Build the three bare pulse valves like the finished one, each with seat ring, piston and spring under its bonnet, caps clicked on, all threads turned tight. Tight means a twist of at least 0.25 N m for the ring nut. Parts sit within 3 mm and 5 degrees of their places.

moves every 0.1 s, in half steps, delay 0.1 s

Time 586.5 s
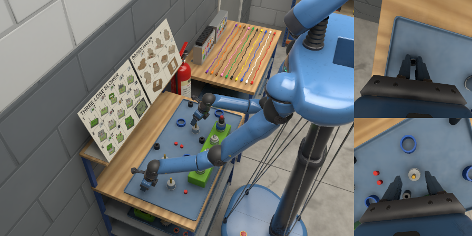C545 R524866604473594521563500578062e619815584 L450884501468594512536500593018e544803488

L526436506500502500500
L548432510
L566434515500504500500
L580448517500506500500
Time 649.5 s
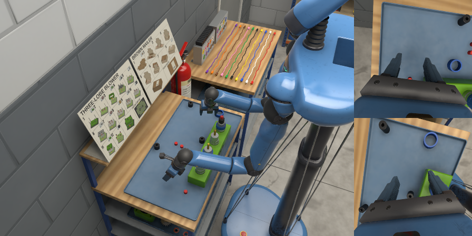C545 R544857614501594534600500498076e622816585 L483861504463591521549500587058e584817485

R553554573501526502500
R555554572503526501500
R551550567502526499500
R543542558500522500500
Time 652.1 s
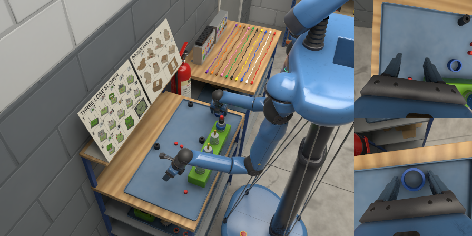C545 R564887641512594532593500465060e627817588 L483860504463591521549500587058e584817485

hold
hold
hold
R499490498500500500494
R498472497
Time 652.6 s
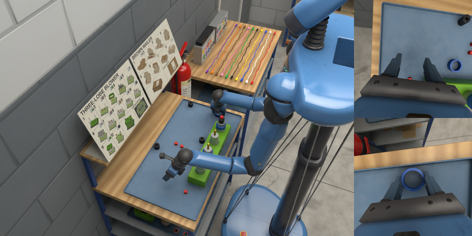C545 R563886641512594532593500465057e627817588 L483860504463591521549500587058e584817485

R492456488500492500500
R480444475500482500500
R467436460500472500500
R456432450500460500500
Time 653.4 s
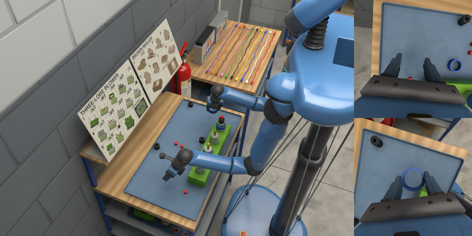C545 R548858622495594535599500515057e628817585 L483861504463591521549500587058e584817485

R467440421499446498500
R477448414497444499500
R487456407498444501500
R498464402500442500500
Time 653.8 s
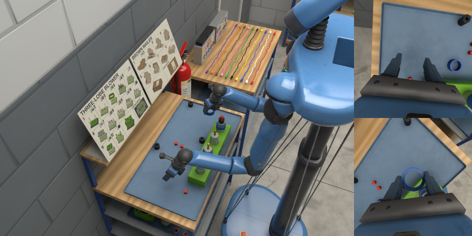C545 R543846603481594529584500555057e629817583 L483861504463591521549500587058e584817485

R505472399500442500500
R514480398498444501500
R518486403497448499500
R517490415499456498500
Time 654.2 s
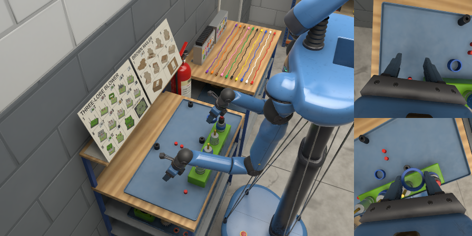C545 R546841578470594517549500587057e635818581 L483860504463591521549500587058e584817485

R512498433500466500500
R509508453500478500500
R506512474499488498500
R502512489
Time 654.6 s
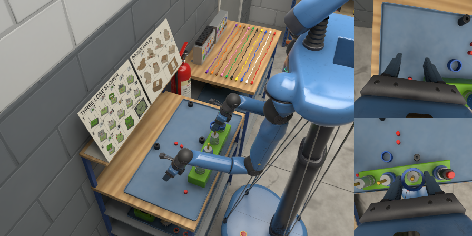C545 R548842569468594512535500594057e637818582 L483860504463591521549500587058e584817485

R501508497498500501500
hold
hold
hold
R500518500
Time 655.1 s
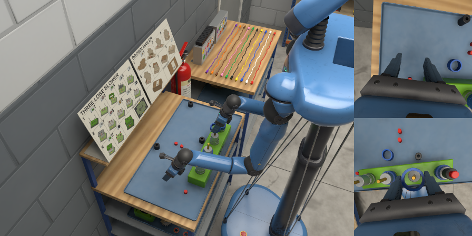C545 R548843569468594512536500593057e638818582 L483860504463591521549500587058e584817485

R500538500
R501546502
R501546502
R500538500
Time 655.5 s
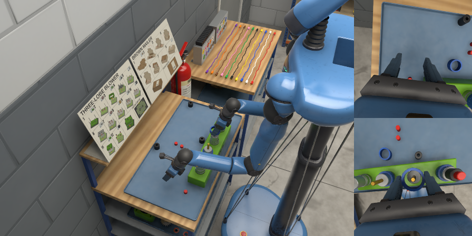C545 R548851569468594512536500593057e641818583 L483860504463591521549500587058e584817485

R502528499
R502528499
R500532500
R500532500
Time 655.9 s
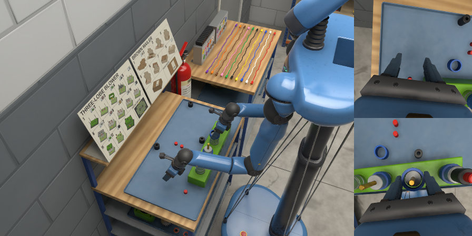C545 R548859569468594512536500593057e643818583 L483860504463591521549500587058e584817485

R500526500
R500518500
R500512500
R500506500
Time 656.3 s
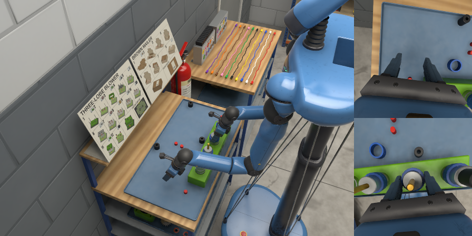C545 R548864569468594512536500593057e643818583 L483860504463591521549500587058e584817485

hold
hold
R500500500500518500500
R500500500500538500500
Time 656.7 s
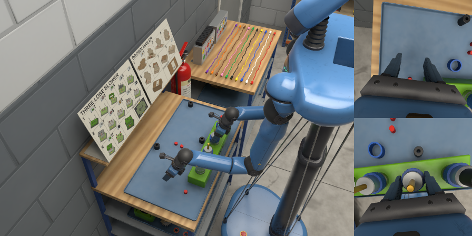C545 R548864569468594513538500593057e642818583 L483860504463591521549500587058e584817485

R500502500500552500500
R500502500498564501500
R500502500498568501500
R500502500500568500500
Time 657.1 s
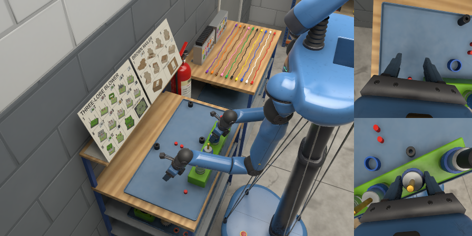C545 R548864569477594525573500568057e636817581 L483860504463591521549500587058e584817485

R500502500500570500500
R500502500498570501500
R500502500498570501500
R500502500498570501500
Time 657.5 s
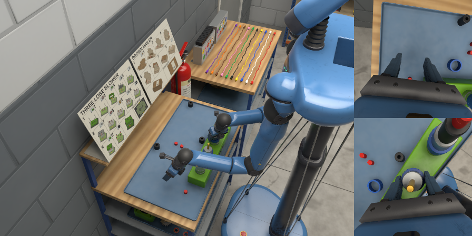C545 R549864569493594534598500522057e626816577 L483860504463591521549500587058e584817485

R499502498498568501500
R499502498498568501500
R499502498498558501500
R499502498498544501500
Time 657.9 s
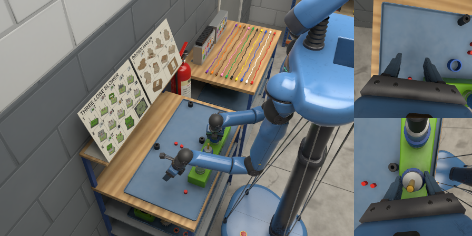C545 R549864569510594533596500471057e618815575 L483860504463591521549500587058e584817485

R499502498501524502500
hold
R497502499498502501500
hold
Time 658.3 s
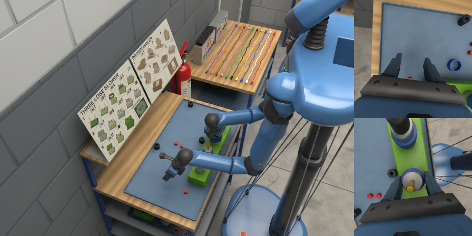C545 R549864569515594531590500456057e616814575 L483860504463591521549500587058e584817485

hold
R497502499498500501513
hold
hold
hold
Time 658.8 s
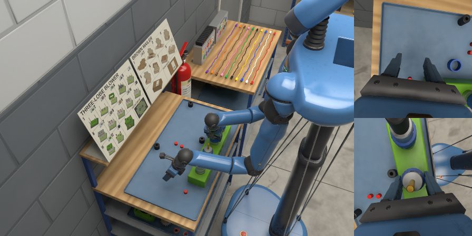C545 R549864569516594531590500456057e616814575 L483860504463591521549500587058e584817485

hold
hold
R500500500498494501500
R500500500492472503500
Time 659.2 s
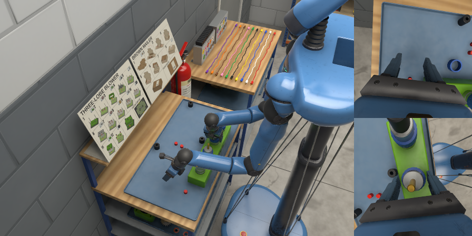C545 R549865569514594530590500457070e616814575 L483861504463591521549500587058e584817485

R502500499485446506500
R500502500476426504500
R500502500472414502500
R499502498472410498500
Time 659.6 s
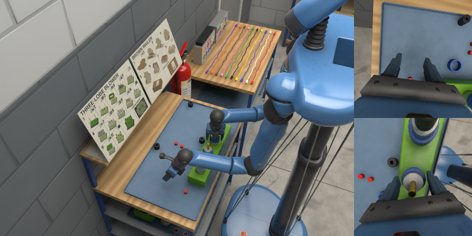C545 R549865569499599517600500509070e626817579 L483860504463591521549500587058e584817485

R501504497473408492500
R501504497482406491500
R499502498490406492500
R499500498497406495500
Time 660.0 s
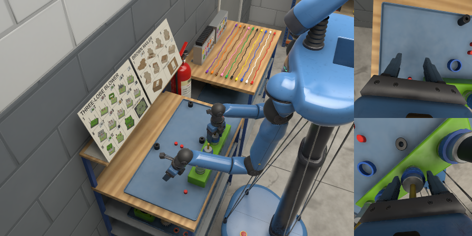C545 R548866569499600501569500572070e627817580 L483860504463591521549500587058e584817485

R502498499499408498500
R503498501500424500500
R501500502500446500500
R500500500500470500500
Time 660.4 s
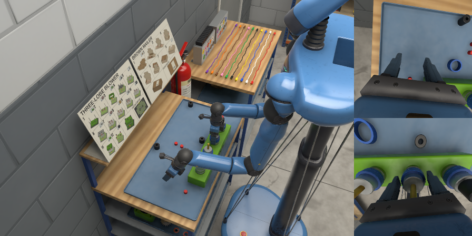C545 R549866569500600500518500598070e627817580 L483860504463591521549500587058e584817485

R500500500
hold
hold
R500500500500500500478
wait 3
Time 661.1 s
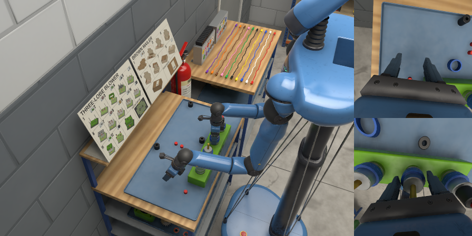C545 R548866569500600500514500599070e627817580 L483860504463591521549500587058e584817485

hold
hold
R500500500500508500500
R500500500500542500500
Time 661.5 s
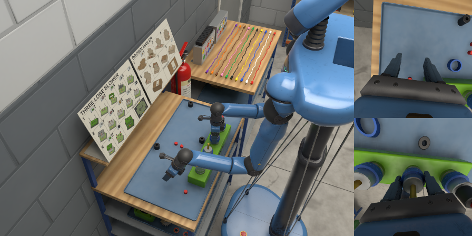C545 R548866569500600500515500599058e627817580 L483860504463591521549500587058e584817485

R502500499500578500500
R502500499500600500500
R502500499500610500500
R502500499500612500500
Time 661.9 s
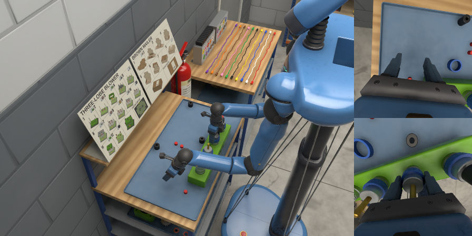C545 R549866569500600500570500572058e627817580 L483860504463591521549500587058e584817485

R501500497500612500500
R501500497500612500500
R499500498498612501500
R499500498498612501500
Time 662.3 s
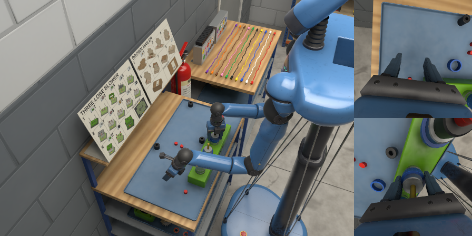C545 R549866569500600500600500493058e627817580 L483860504463591521549500587058e584817485

R498500497500612500500
R498500497498612501500
R496500498498612501500
R496500498498614501500
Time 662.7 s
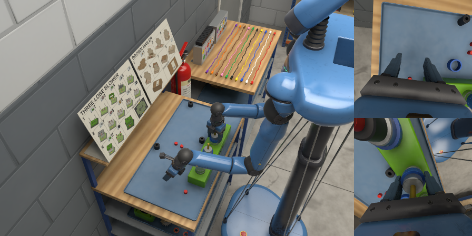C545 R549866569500600500560500420058e627817580 L483860504463591521549500587058e584817485

R496500498499612503500
R496500498500612500500
R496500501500612500500
R496500501501612502500
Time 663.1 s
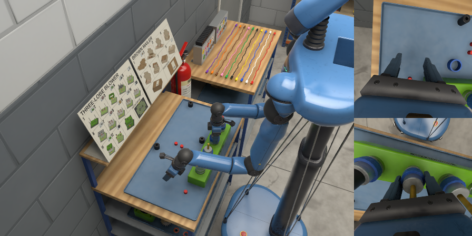C545 R549866568501600500478500403058e627817580 L483860504463591521549500587058e584817485

R496500501501614502500
R496500501501614502500
R497500502501612502500
R497500502501612502500
